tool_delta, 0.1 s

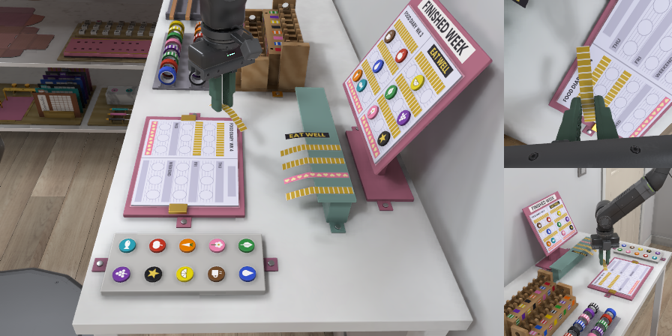R -33 466 715, 0 100 0, -78 0 -63, 15. Camera 564, 3 66 75, 100 -5 0

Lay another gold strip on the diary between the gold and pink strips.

R479519515500500519495
